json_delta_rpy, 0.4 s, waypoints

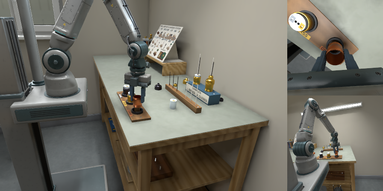R 400 -159 79, 0 0 -100, 79 -62 0, 41. Base. Camera 215 -931 432, 25 89 -39, 97 -26 2

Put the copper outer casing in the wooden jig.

{"arm": {"position": {"x": 0.4, "y": -0.5, "z": -23.5}, "grip": 0.28}}
